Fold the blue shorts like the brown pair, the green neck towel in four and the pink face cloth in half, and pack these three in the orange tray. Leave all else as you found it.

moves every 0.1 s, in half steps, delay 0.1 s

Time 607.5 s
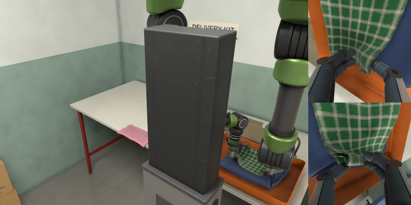C526 R648713483532588536558452565017t500482645i512516647m488516646e597626406 L610712517532587536442548434017t500517645i512484646m488484646e527624479

hold
hold
hold
hold
R496500498t500505500i500495500m500496500 L498500498t500496500i500504500m500504500
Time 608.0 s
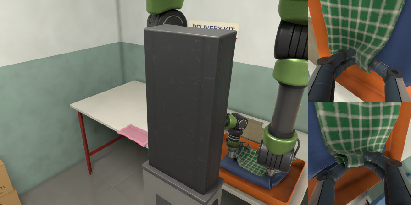C526 R648713482533587537557450565017t500482645i512516647m488516646e596626404 L609712516532587537443550435017t500517645i512484646m488484646e525625478

R497502496 L496502498
R495502495t500505500i500495500m500496500 L495504495t500496500i500504500m500504500
R495504495t500505500i500495500m500495500 L495504495t500496500i500504500m500504500
Rt500505500i500495500 Lt500496500i500504500m500504500
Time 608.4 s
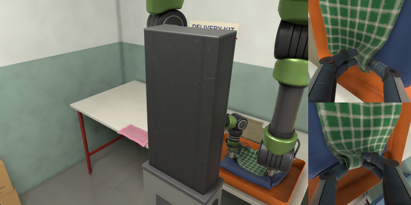C526 R647714482533587537557450565007t500487646i512511647m488512646e596626404 L609712516532587537443550435009t500513645i512488646m488488646e525625478

Rt500505500i500495500m500495500 Lt500496500i500504500m500504500
Rt500505500i500495500m500495500 Lt500496500i500504500m500505500
Rt500505500i500494500m500495500 Lt500496500i500504500m500505500
Rt500506500i500494500m500495500 Lt500495500i500505500m500505500
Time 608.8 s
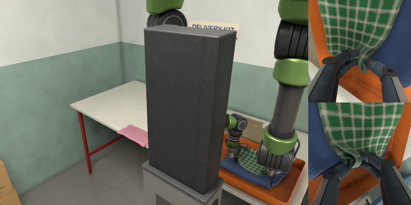C526 R647714482533587537557450565000t500492646i512507647m488507647e595626404 L609713515532587537443550435000t500509645i512492646m488492647e525625478

Rt500505499i500493499m500494500 Lt500495500i500505500m500505500
Rt500504498i500495498m500498499 Lt500494500i500506500m500506500
Rt500515493i500486494m500489495 Lt500499499i500507499m500507499
Rt500525486i500479489m500482490 Lt500487494i500511495m500511495
Rt500531480i500474485m500477487 Lt500476486i500519490m500519489
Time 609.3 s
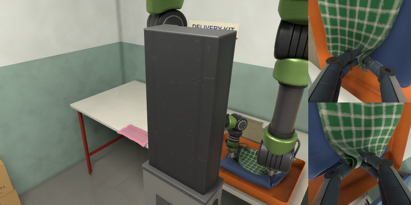C526 R647714482533587537557450565000t500493647i512506649m488505647e595626404 L609713515532587537443550435000t500509647i512495648m488495649e525625478

Lt500468480i500523486m500524485
Lt500469481m500524486
Rt500529482
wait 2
R500496500 L498498500
R500494500 L500494502
R503488504 L501490504
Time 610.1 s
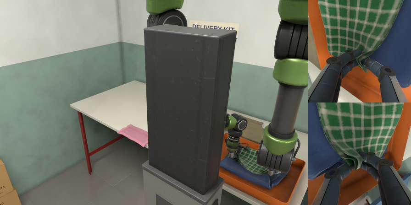C526 R647714482533587537557450565000t500494646i512506648m488505647e595626404 L609713515532587537443550435000t500507646i512496647m488496647e525625478

R505486507 L505486507
R507482509 L507482509
R509478509 L509478509
R511476511 L511476511502500498500
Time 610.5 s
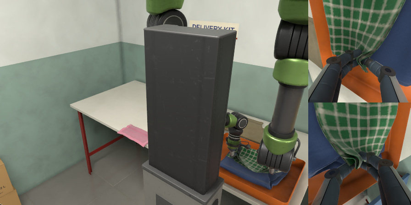C526 R648712483533587537557450565000t500494646i512506648m488505647e596626405 L610710517533587537443550435000t500507646i512496647m488496647e526625478

R510476513502500498500 L512476514
R510476513 L510478513502500496500
R510478513504500497500 L510480513502500496500
R512476514 L510480513
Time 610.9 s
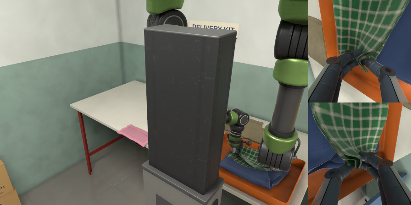C526 R650708485534586538557449564000t500494646i512506648m488504647e596626406 L612707519534586538443551435000t500507646i512496647m488496647e526624479

R512478514504500497500 L510480513504500497500
R510478513 L511482511
R509482511502500496500 L509486511504500497500
R507486509 L507488509
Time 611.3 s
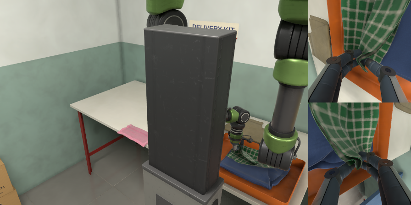C526 R652704488535585540556447563000t500494646i512506648m488504647e597626406 L614704521535585540444553436000t500507646i512496647m488496647e527624479

R505488507502500498500 L505492507
L504494502
hold
hold
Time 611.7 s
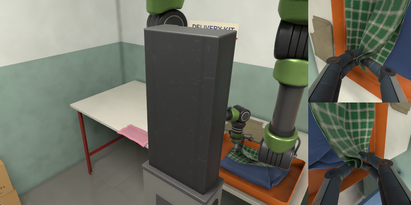C526 R653702489536584541556446563000t500494646i512506648m488504647e597626407 L615702523536584541444554437000t500507646i512496647m488496647e528624479

L498498500
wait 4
R498502498 L500500500
R497504496 L502504500
R495510493498500500500 L506506503
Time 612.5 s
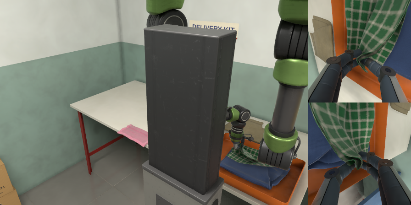C526 R653703489536584541556446563000t500494646i512506648m488504647e597626407 L615702523536584541444554437000t500507646i512496647m488496647e528624480

R493514493498500502500 L505510505498500502500
R491518491 L507512505
R489520491498500504500 L505516505496500503500
R488522486496500503500 L504518502496500503500
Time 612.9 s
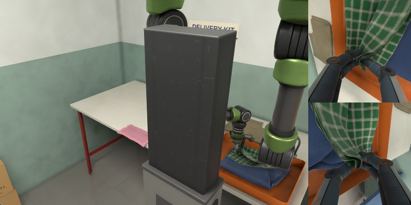C526 R652705488535585540556447563000t500494646i512506648m488504647e597626407 L617705524535585540444553436000t500507646i512496647m488496647e530623481

R487520488496500503500 L502520500496500503500
R488520486496500503500 L500522498496500503500
R488520486496500503500 L499522496496500503500
R488520486495500505500 L497522496495500505500
